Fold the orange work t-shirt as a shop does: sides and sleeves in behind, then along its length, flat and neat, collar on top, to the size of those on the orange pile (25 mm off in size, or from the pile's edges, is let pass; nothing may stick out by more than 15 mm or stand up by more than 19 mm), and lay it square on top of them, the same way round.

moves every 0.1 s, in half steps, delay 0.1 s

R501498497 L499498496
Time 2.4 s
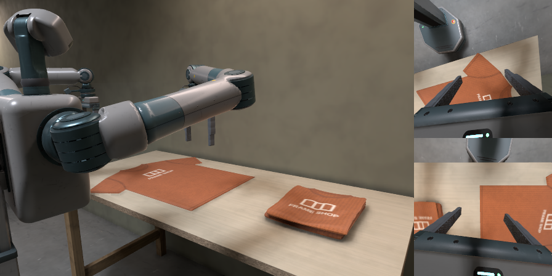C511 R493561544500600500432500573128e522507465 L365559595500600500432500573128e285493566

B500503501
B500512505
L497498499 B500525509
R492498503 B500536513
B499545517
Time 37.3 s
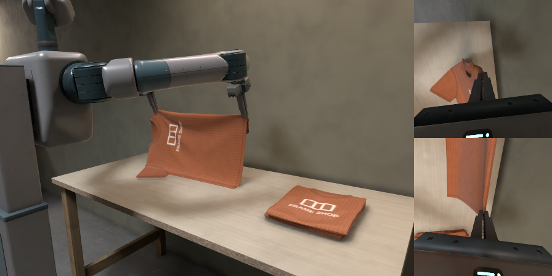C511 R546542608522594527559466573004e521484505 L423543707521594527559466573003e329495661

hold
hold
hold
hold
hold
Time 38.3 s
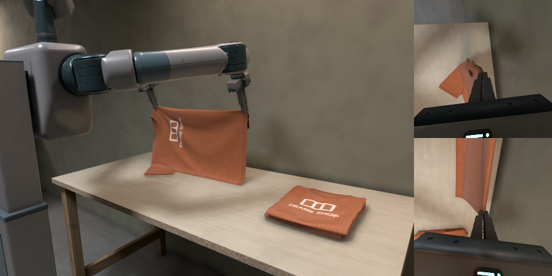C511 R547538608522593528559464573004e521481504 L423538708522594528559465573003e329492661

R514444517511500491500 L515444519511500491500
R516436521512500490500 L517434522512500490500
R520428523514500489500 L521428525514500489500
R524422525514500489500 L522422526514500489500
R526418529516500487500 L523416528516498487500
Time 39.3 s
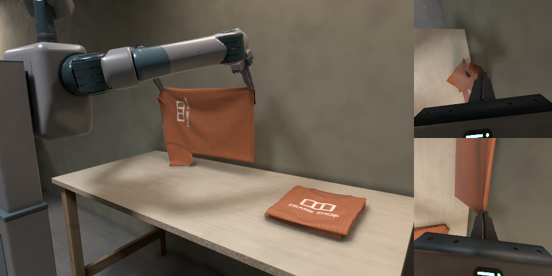C511 R556508620536582545551443564004e519472507 L433508720535582545552443564003e334480660

R522420526516502487500 L522420526516500487500
R521426525514500489500 L519426526514500489500
R517434522512500490500 L517434522512500490500
R515442519511500491500 L515442519511500491500
R511452514509500492500 L513452516510500493500
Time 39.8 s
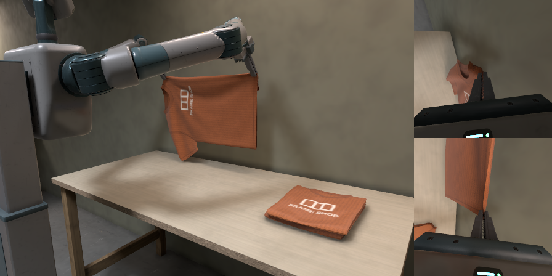C511 R561493626542574552546433558004e517467510 L437493726542574552547433558003e337476659

R509464511507500493500 L509464511508500495500
R506476506 L504476507
hold
hold
hold
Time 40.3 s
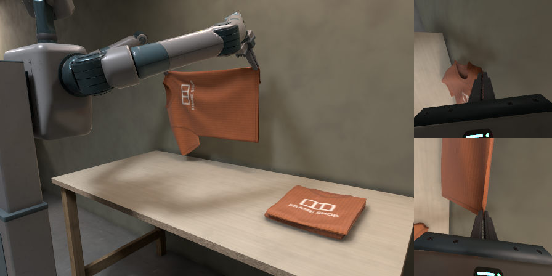C511 R563487628544571555544429555004e516466511 L439488728544571555545430555003e338474658

hold
hold
hold
L498498497
hold
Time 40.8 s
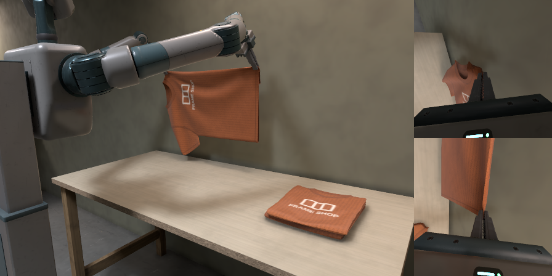C511 R563487628544571555544429555004e516466511 L439487728544571555545429555003e338474658

hold
hold
hold
hold
hold
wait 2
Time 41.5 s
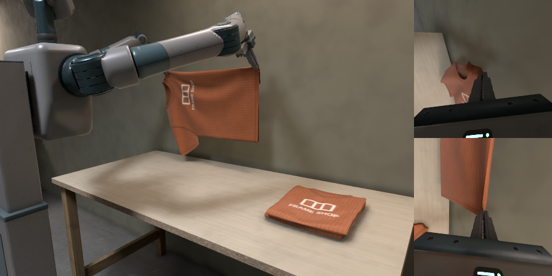C511 R563487628544571555544429555004e516466511 L439488728544571555545429555003e338474658

hold
hold
hold
hold
R490512488e504502495 L490512488
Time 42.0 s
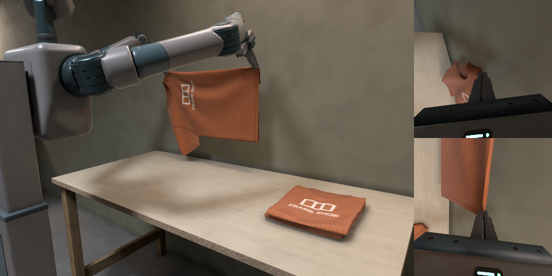C511 R563487628544571555544429555004e516466511 L439488728544571555545429555003e338474658

R484526479500500500500 L484526479
R475540469498500501500 L473540470498498501500
R470546462 L469546463
R463550455498500504500 L463548455497500502500
R459552448496500505500 L459552448495500503500
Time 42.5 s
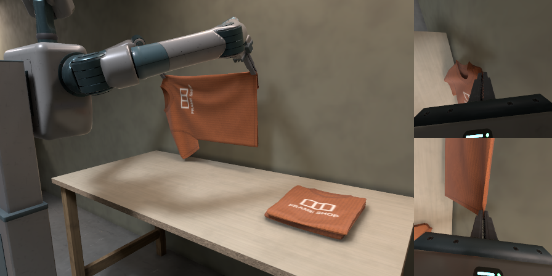C511 R558496622544571554545430556004e519469503 L435496722543571555545430556003e330479660

R452550441496500505500 L452550441493500504500e447520503
R446550435493500504500 L449550436493500504500
R444552432493500504500 L445554431493502504500
R445556431492500505500 L444558429492502505500
R446562432493500507500 L444560432492500505500
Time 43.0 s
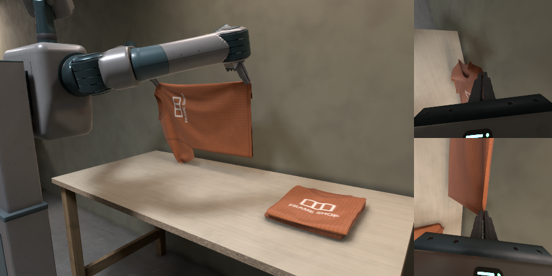C511 R548507609542575552547433558004e523474491 L424507709541575552547433558003e316484660

R447564434493500507500 L445564433493500507500
R447568434493500507500 L446566435493500507500
R447568434493500507500e505518456 L449566436493500507500
R450568437493500507500e504520462 L450568437490500507500
R452566441493500507500 L451566439490500507500
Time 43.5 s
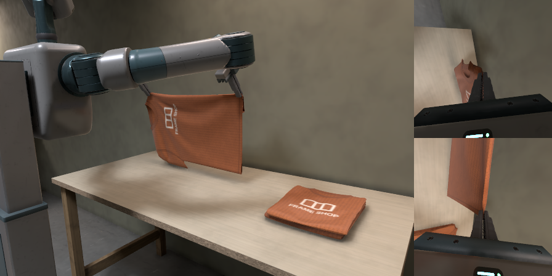C511 R537521596539579548550438561004e524478480 L413521696538579548549439562003e305490659

R454566444492500505500 L454566444492500505500
R458564446492500505500 L459564448493500507500
R461560451492500505500 L461560451493500507500
R464556456493500507500 L464554456
R469550460494500506500 L468550461493500504500
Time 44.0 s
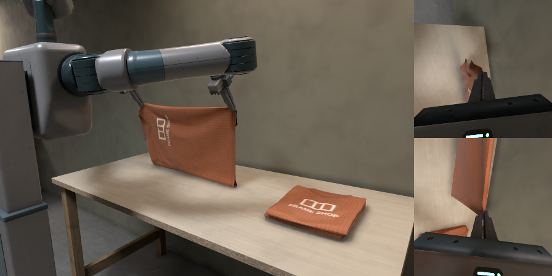C511 R528535585535583543552444564004e525484473 L405535685534583544552444565003e298495657

R474542467495500503500 L472542468
R483528478497500502500 L483528478495500503500
L490512488
hold
hold
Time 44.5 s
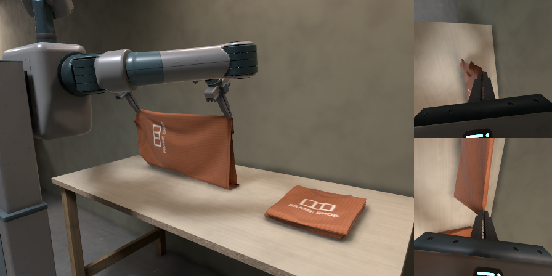C511 R525541581534584542553446566004e525486471 L402541681533585542553447566003e295497657

hold
hold
hold
L499498498
hold
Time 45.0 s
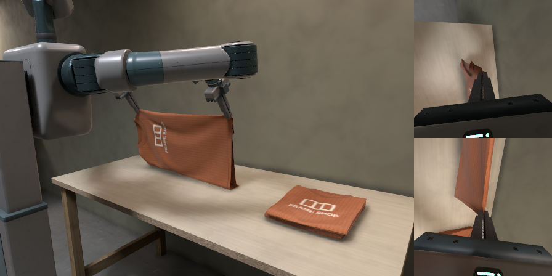C511 R525541581534584542553446566004e525486471 L401541681533585541553447566003e295497656

hold
R498498497498500501500
hold
hold
hold
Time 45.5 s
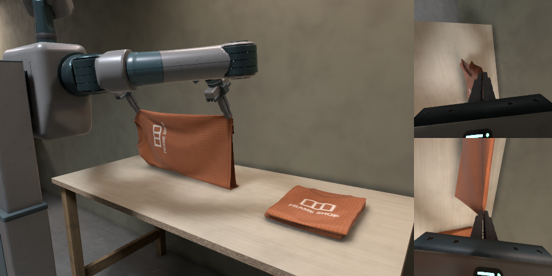C511 R525541581533585541553447566004e525486471 L402541681533585542553447566003e295497657

hold
hold
hold
hold
hold
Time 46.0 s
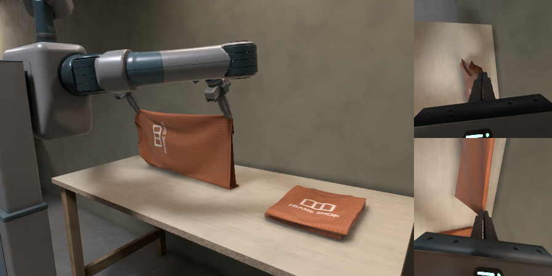C511 R525541581533585541553447566004e525486471 L402541681533585541553447566003e295497657

hold
hold
hold
hold
R492506491 L491506489498500501500
R485516481498500501500 L484516482
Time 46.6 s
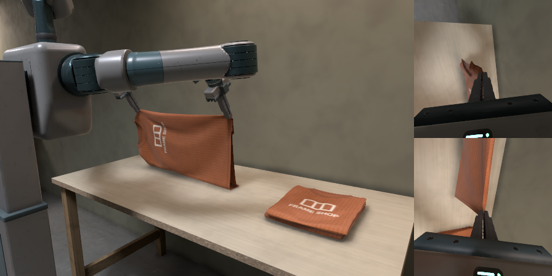C511 R525541581533585541553447566004e525486471 L401541681533585541553447566003e295497656

R477526472497500502500 L477526472497500502500e485504495
R473532465495500503500 L473532465495500503500
R467538460495500503500 L469536460496500505500
R466544455494500506500 L464542456494500506500
R462548453494500506500 L462548453494500506500
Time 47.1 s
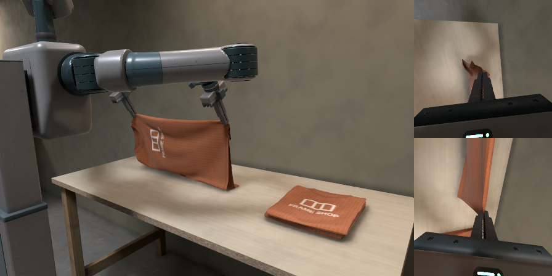C511 R519549574531587539554450568004e524489467 L396549674531587539554450568003e291499655

R461552451494500506500e497514478 L460552450492500505500
R459556448493500504500 L457556449492500505500
R455560446492500505500 L455560446492500505500
R453564442490500507500 L454562444493500507500
R453566442491500508500 L453566442493500507500
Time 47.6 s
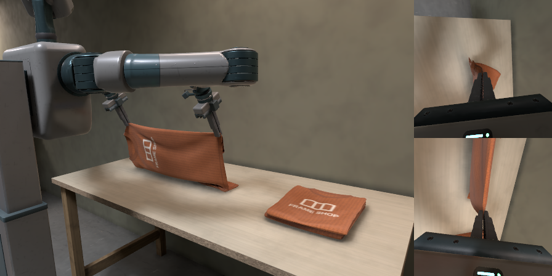C511 R511561564528590534556456570004e524493462 L387561663527590534556456570003e285503652

R453568440491500508500 L452568441493500507500
R452570441493500507500 L451572439490500507500
R451574439491500508500 L451574439490500507500
R451576439490500507500e496526486 L449576440490500507500e481520486
R452578441490500507500e497528488 L452576441491500508500
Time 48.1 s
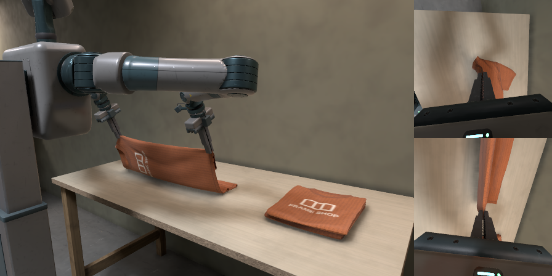C511 R501577551523593529558463572004e523499457 L377577651523593529558463573003e279508649

R452578441490500507500e496528491 L452576441491500508500
R453578442491500508500e495530489 L452578441491500508500
R453576442491500508500 L453576442490500507500
R453576442491500508500 L453576442490500507500
R456574443491500508500 L454574444491500508500
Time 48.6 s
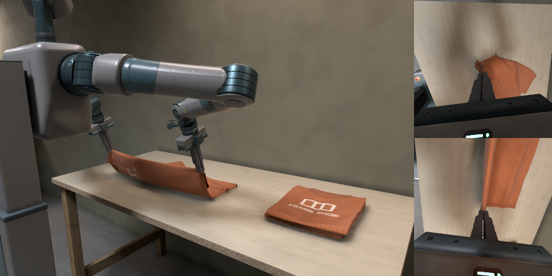C511 R491593539518596522560471575004e521506454 L368593639518596522560471575003e275514646

R457572445493500507500 L457572445491500508500
R459570448493500507500 L458570446493500507500
R460568450492500505500 L460566450492500505500
R461564451492500505500 L461562451492500505500
R463558455492500505500e495526503 L462558456492500505500
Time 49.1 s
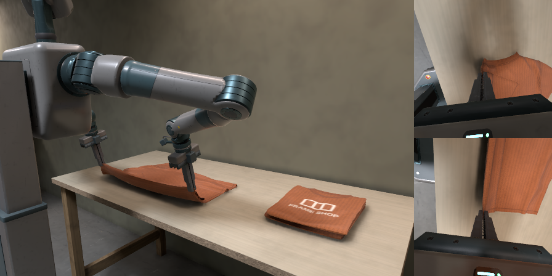C511 R483609528514598517561478576004e520513452 L359608628513598517561479576003e273520643

R466554458493500507500e495522503 L464554456493500507500
R468550461494500506500e495522503 L468550461494500506500
R472546464493500504500 L472546464494500506500
R475538469495500503500 L475538469495500503500
R478532474495500503500 L478532474495500503500
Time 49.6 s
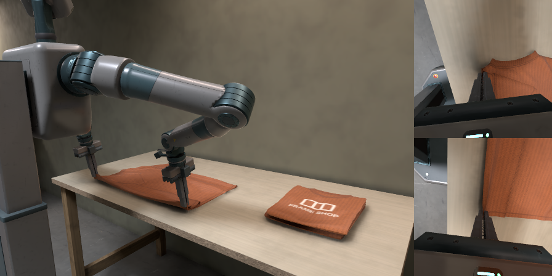C511 R476619521510599512562484577004e519518453 L353619620509599512562485577003e272525641

R485520481 L485522484
R492510491 L492510491
hold
hold
hold
hold
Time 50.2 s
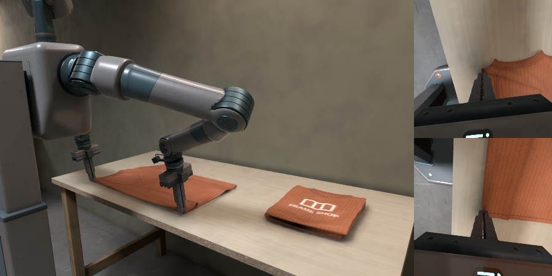C511 R475622519509599511562486577004e518520453 L351622618508599511562486577003e272526641

R498500497500500500510 L498500497500500500511
R498500497500500500516 L497502495500500500516
R497500495
R497498495500500500504 L497498495500500500505
R497494495 L497492495
R497488495 L495488496
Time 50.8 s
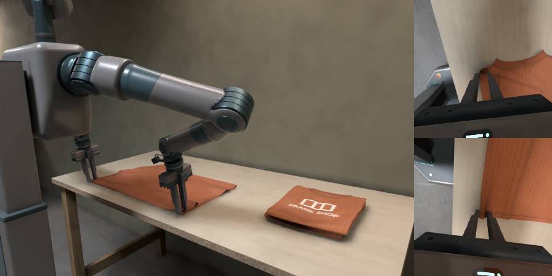C511 R474622518509599511562486577024e518520452 L351622617508599511562486577024e271526641

R497480495 L495480496
R495474496 L496474498
R496462498499500503500 L498462497498500501500
R499452498498500504503 L499452496497500502500
R499438498495500503500 L501438497497500502500e499468510
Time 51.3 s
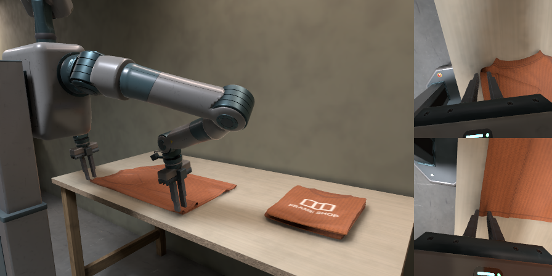C511 R474617517508599511562486577024e518517450 L350617617508599510562487578024e270523641

R499434498495500503500 L499434498495500503500e499464510
R500450500 L498450501
hold
L499490498
hold
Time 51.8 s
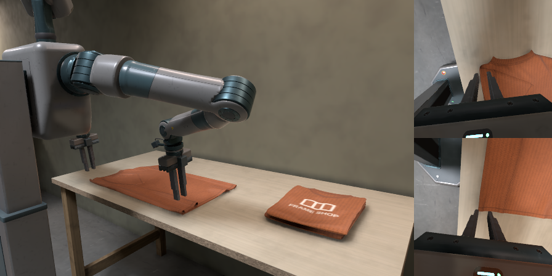C511 R474607518506599508562489578027e519512449 L350607617507599508562490578024e269518642

R499498498
hold
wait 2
R504488507 L513486508501500502503
R513476516498500501500 L526474519499500503504
R521464525497500502500 L542460528497500502500
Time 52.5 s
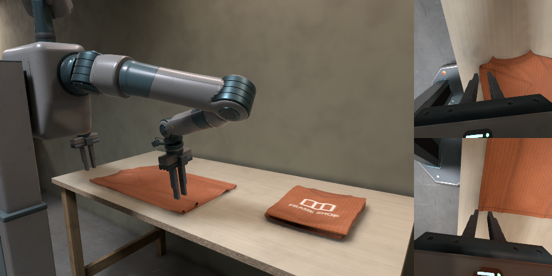C511 R474606518507599508562490578027e519512449 L351606618506599508562490578028e270518642

R526458533497500502503 L550454537495500503500
R530452538495500503500e512470526 L559446543495500503500
R534450542496500505503e511464528 L567444547496500505503
R539448549496500505500 L574444552496500505500
R544450553 L582448556
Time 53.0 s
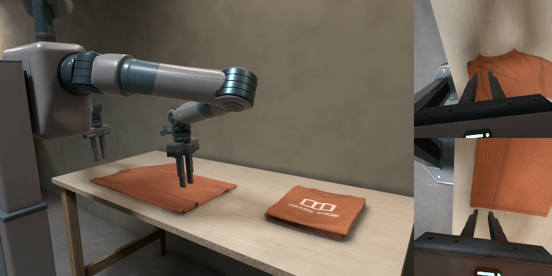C511 R481596527504600505562494578031e522505454 L365595627503600504562495578031e282515649

R547456558497500502500 L589458559497500502500
R549462561497500502500 L595468565497500502503e587490531
R553470566497500502500 L597476568e592492528
R555474569498500501504 L602478572498500501500e593492525
R557478573498500501500 L606480574e600496521
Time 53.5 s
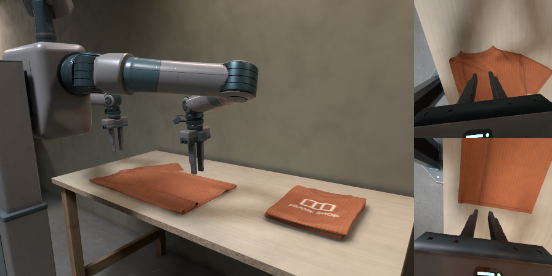C511 R492589541502600502563497578035e524501463 L385588642501600501562498578034e301513656

R559480572498500501500 L608482575500500500500e602498517
R561482575 L610484577500500500500e607496514
R561484575 L610486577500500500503
R561486575500500500500 L608488578
R561486575498500501503 L606488574
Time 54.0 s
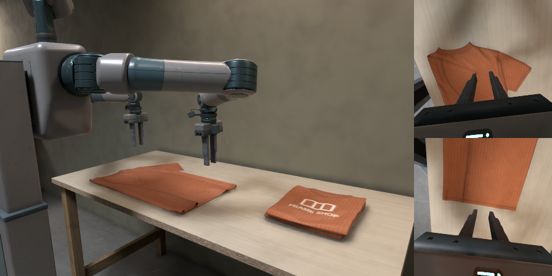C511 R505586556500600501563499578035e525499475 L408585658500600500562500578037e323513659

R558488574 L603490574502500499500
R557488573e498492570 L601492570
R554492568 L595494569
R551492564 L590494565502500499500
R547494558 L581496559
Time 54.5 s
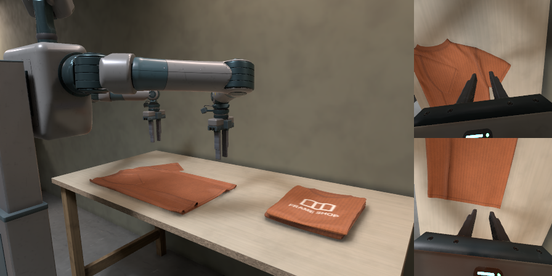C511 R518584572499600500563500578038e524498489 L430584674500600499562501578037e346512657

R542494554 L575496554
R538496547 L564498547
R531498540 L552498540
R519498526 L532498524
L515498512
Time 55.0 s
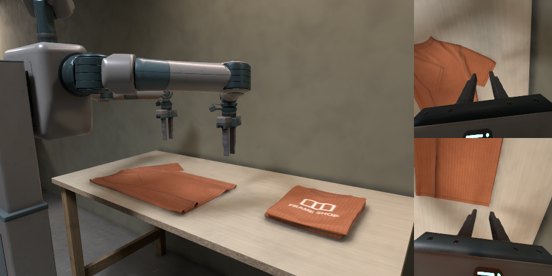C511 R526584582499600500563500578038e523499498 L443584683499600499562501578037e364510652

R499496503 L502498503
hold
hold
hold
hold
hold
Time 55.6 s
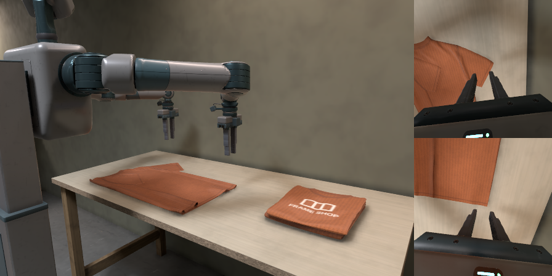C511 R526584582500600500563500578038e523499498 L444584684500600500562500578037e364510651

L496500501
Le512494497
hold
hold
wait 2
R497498499
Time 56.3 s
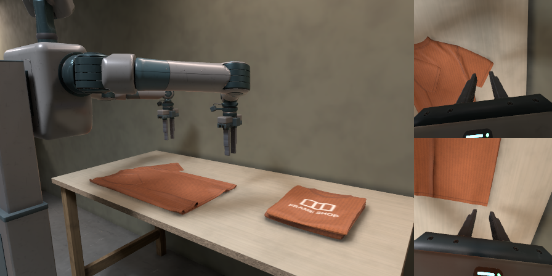C511 R526584582500600500563500578038e523499498 L444584684500600500562500578037e364509651

R497506499e498510511 L497506499e513510494
R497520499e498522511 L499520498e513524494
R497536499e498540511 L498538497e513542494
R497552499e498552511 L499554498e513554494
R497556499e498558508 L497556499e513558494
R499550498e498554508 L497550499e511552495
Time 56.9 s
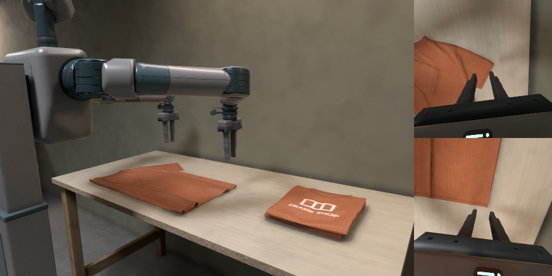C511 R526591582500600500563500578038e523506498 L444591684500600500562500578037e365517651

R499546498e498550508 L496546498e509550496
R499544498e498550508 L496544498e512550497
R497546499e498552508 L496546498e509552496
R497546499e498554508 L497548499e511552495
R497546499e498552508 L499546498e511550495
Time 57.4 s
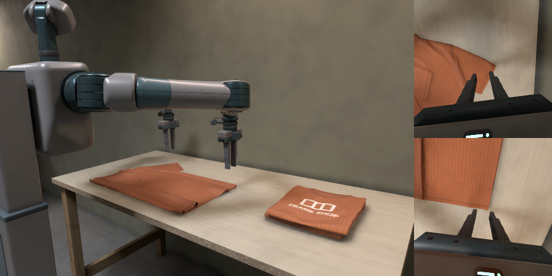C511 R526601582500600500563500578038e523516498 L444602684500600500562500578037e365528651

R497544499e498550508 L499544498e511548495
R497542499e498548508 L498542497e512548497
R497532499e500544507 L496532498e509542499
L496518498
L497506499
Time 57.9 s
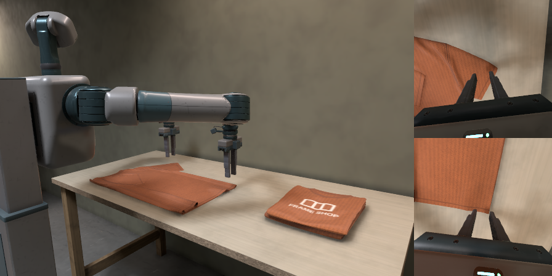C511 R526611582500600500563500578038e523525498 L444611684500600500562500578037e365537651

hold
hold
hold
hold
R499504498 L498502501
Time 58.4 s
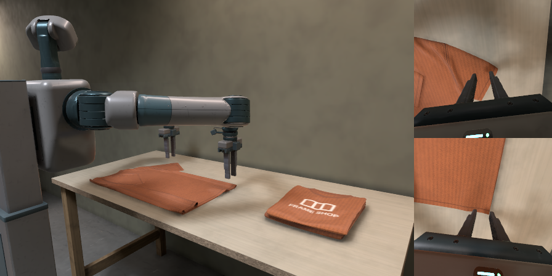C511 R526611582500600500563500578038e523526498 L444611684500600500562500578037e365537651

R498508497 L502506503500500500503
R497516495 L505514508
R497522495500500500503 L510520512
R498530497 L511528514
R498532497 L511532514
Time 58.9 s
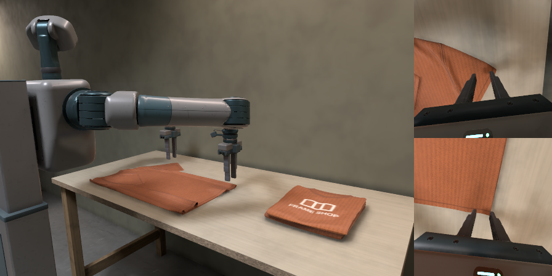C511 R526615582500600500563500578041e523528498 L446615686500600500562501578040e369538649

R496536498 L509534511
R496536498 L505536508
R496534498 L502534503
R497528499 L498532501
R497522499 L497526499
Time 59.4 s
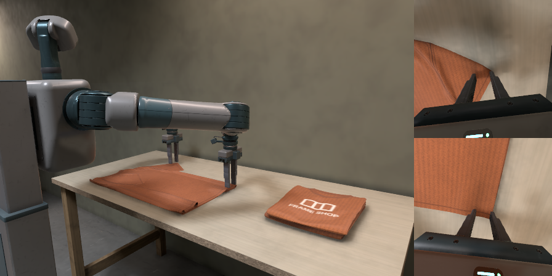C511 R526622581500600500563500578041e522531499 L447623688500600500562501578040e374542646

R497516499 L497518499
R499508498500500500497
R499502498500500500509
hold
hold
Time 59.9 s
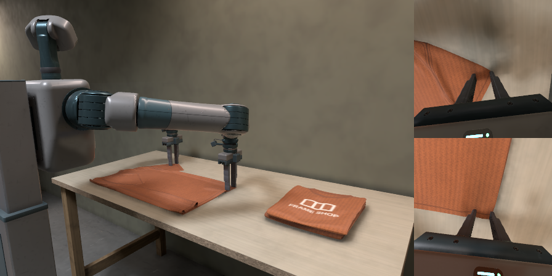C511 R526624581500600500563500578040e522533499 L447624688500600500563500578040e374543645

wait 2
R496502498499500498495 L495506496500500500495
R495502496499500498490 L494506494500500500490
R494502494 L493506493
R493502493500500500495 L492506491500500500495
R493502493 L489506490
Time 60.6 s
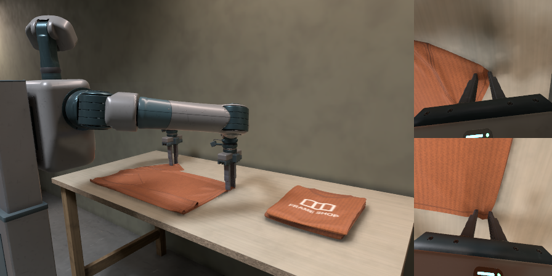C511 R525624581500600500563500578025e522532499 L447624688500600500562500578026e373543646

R493502493500500500495 L489506490498500501495
R493502493 L489506490
R493502493500500500495 L490506492499500503494
R492502491 L490506492
R492502491500500500492 L489506490500500500493
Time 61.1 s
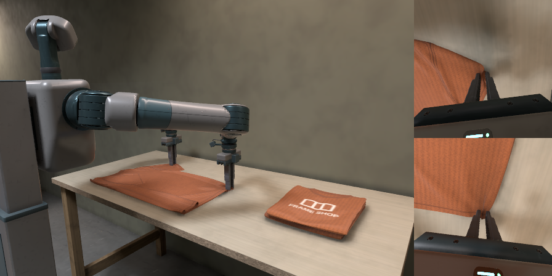C511 R524624580500600500563500578015e522532498 L446624687500600500563500578015e371544647

R491502489500500500492 L488506489500500500493
R491502489500500500495 L487506487500500500495
R491502489 L488506489
R493502493
hold
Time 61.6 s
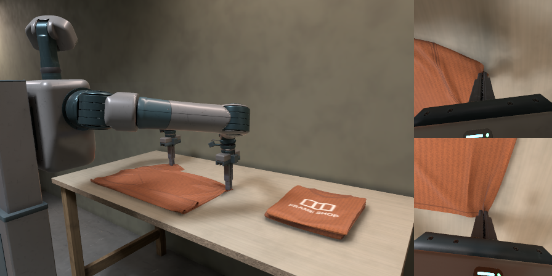C511 R523624578500600501563499578002e523532496 L445624685500600501563499578002e368544648

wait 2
R498498497 L493494497
R498494497 L493480497
R498490497 L492464495
R498486497 L494452494
R496482498 L491444489
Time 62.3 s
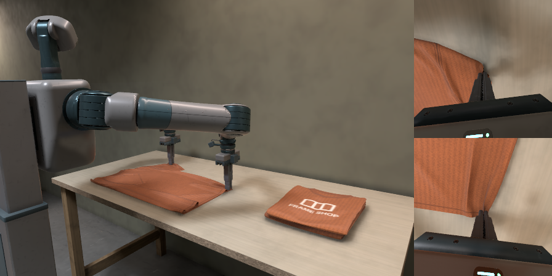C511 R523624578500600500563500578002e523532495 L444621685500600500563500578002e366542650

R495480496 L487440487e487466513
R495480496 L485436484
R496480493502500499500 L480434480
R496480493 L475432473
R493478493502500499500 L471432466
